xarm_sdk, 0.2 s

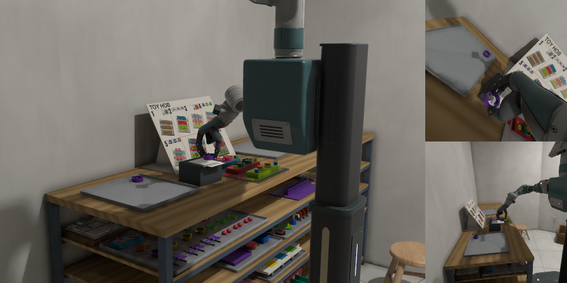R 456 -214 123, -1 -1 -100, 100 8 -1, 34, tips 14 21 124, 24 70 126, 6 69 125, -10 42 56, -22 42 51. Base. Camera -500 1061 484, 58 -79 -20, -80 -59 0
arm.set_servo_cartesian([456.1, -213.6, 122.5, -179.6, 0.3, 94.4])
arm.set_gripper_position(300)
arm.move_thumb(14.5, 20.8, 124.4)
arm.move_index(23.8, 70.1, 125.7)
arm.move_middle(6.1, 69.2, 125.0)
arm.move_ring(-10.1, 42.4, 56.0)
arm.move_little(-21.9, 41.8, 50.8)
base.move(0.0, 0.0, 0.0)

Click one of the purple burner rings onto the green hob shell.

arm.set_servo_cartesian([443.0, -268.6, 122.0, -179.5, 0.3, 95.2])
arm.set_gripper_position(167)
arm.move_thumb(17.5, 40.8, 119.4)
arm.move_index(22.2, 58.1, 122.8)
arm.move_middle(6.0, 62.0, 122.8)
arm.move_ring(-10.3, 43.7, 55.5)
arm.move_little(-21.2, 40.9, 51.5)
base.move(0.0, 0.1, 0.0)
